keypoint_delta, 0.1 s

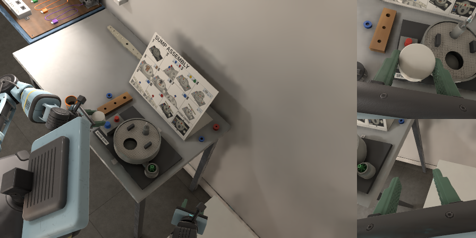R 199 1234 406, 25 64 72, 95 -1 -32, 52. L -184 1249 762, 57 66 49, 65 0 -76, 52. Base. Camera 2271, 10 84 53, 99 -12 0

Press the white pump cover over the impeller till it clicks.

R500500500500500500500500500 L536493461494500505509500491 B500500500
